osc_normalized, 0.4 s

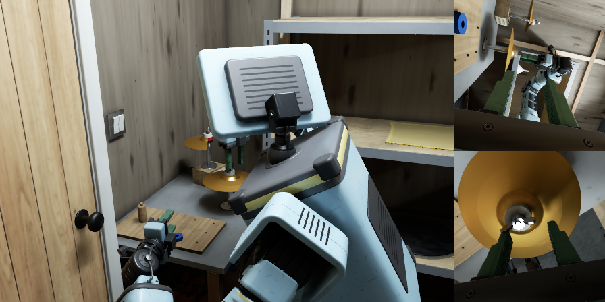R 372 -416 173, 0 -1 -100, -48 -87 1, 47. L 435 -4 148, 8 -99 8, 0 8 100, 40. Base. Camera -47 956 726, 29 -90 -33, -95 -30 -2

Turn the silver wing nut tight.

[0.176, -0.180, -0.002, -0.003, 0.011, 0.217, 0.13, 0.000, 0.000, 0.000, 0.000, 0.000, 0.000, 0.27, 0.000, 0.000, 0.000]
